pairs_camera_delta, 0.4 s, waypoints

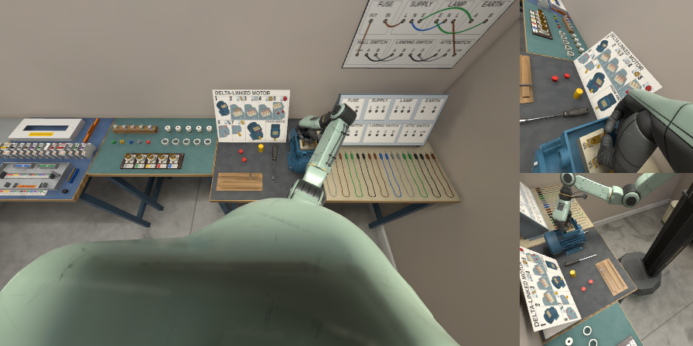R 220 -166 917, 2 51 86, -61 -68 41, 0, tips 21 44 129, 25 67 131, 8 53 87, -14 49 78. Base. Camera 914, 0 -48 -88

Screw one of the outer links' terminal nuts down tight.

position x=+0 y=+1 z=+1 grip=+4 thumb thumb_x=-1 thumb_y=-5 thumb_z=+0 index index_x=+3 index_y=+5 index_z=+0 middle middle_x=+0 middle_y=+0 middle_z=-1 ring ring_x=+0 ring_y=+0 ring_z=+0 | base forward=+0 left=+0 turn_left=+0.0
